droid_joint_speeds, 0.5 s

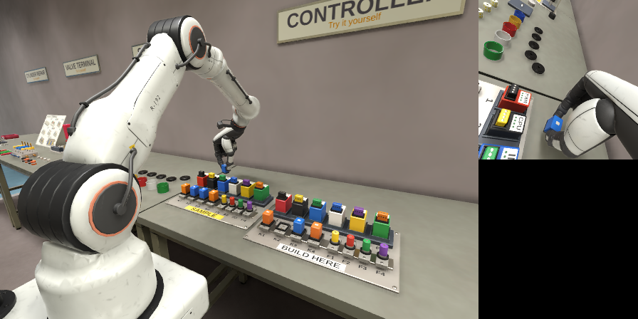R joints -8 40 77 27 60 -102, 725 228 839, 1 1 -100, 35 94 1, 11, tips 21 42 176, 22 86 178, 9 63 92, -14 59 81, -31 59 74. Torso joints 421. Base. Camera -85 -353 1150, 82 51 -28, 52 -85 -4

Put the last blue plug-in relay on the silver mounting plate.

[0.22, -0.63, 0.78, 0.18, -0.41, 0.31, 1.00, 0.000, 0.000, 0.000, 0.000, 0.000, 0.000, 0.000, 0.001, -0.002, -0.002, 0.004, -0.002, 0.000, 0.001, -0.003, 0.000, 0.000, 0.000, 0.000]
